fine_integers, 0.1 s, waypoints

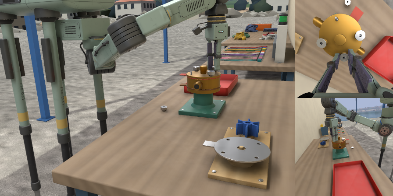R 698 48 166, 0 0 -100, -56 83 0, 23. Base. Camera 901 -967 350, -41 86 -29, 91 42 -5
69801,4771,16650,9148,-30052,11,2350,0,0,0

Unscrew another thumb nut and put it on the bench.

69717,4873,16718,8358,-30281,11,3368,-14,-39,-5
